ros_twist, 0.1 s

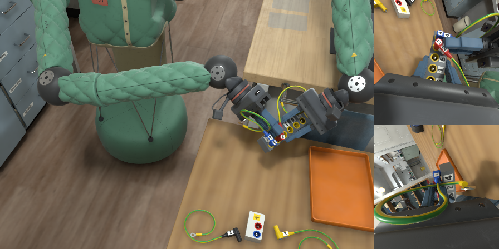R 711 580 173, 50 74 -45, -33 -32 -89, 12. L 686 610 147, 23 -72 -66, -62 -63 47, 40. Camera 1282 418 868, -63 -7 -77, -11 99 0

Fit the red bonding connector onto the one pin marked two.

right_twist: {linear: {x: 0.002, y: 0.000, z: 0.012}, angular: {x: 0.00, y: 0.00, z: 0.00}}
right_gripper: {position: 0.022}
left_twist: {linear: {x: 0.000, y: 0.000, z: 0.000}, angular: {x: 0.00, y: 0.00, z: 0.00}}
left_gripper: {position: 0.030}
